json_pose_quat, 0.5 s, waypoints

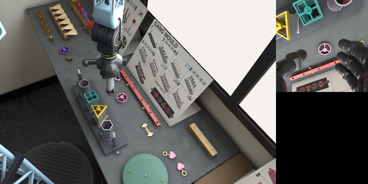R 364 -310 152, 2 1 -100, 96 29 2, 65, tips 0 -45 176, 30 42 178, 0 43 178, -30 42 178. Camera -172 -514 905, 57 9 -82, 23 -97 6
{"arm": {"position": [0.364, -0.310, 0.152], "rotation": [0.007, 0.596, 0.803, 0.009], "gripper": 0.065, "thumb": [0.000, -0.045, 0.176], "index": [0.030, 0.042, 0.178], "middle": [0.000, 0.043, 0.178], "ring": [-0.030, 0.042, 0.178]}}

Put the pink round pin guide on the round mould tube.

{"arm": {"position": [0.394, -0.348, 0.088], "rotation": [0.004, 0.328, 0.945, 0.007], "gripper": 0.066, "index": [0.030, 0.043, 0.178], "ring": [-0.030, 0.043, 0.178]}}
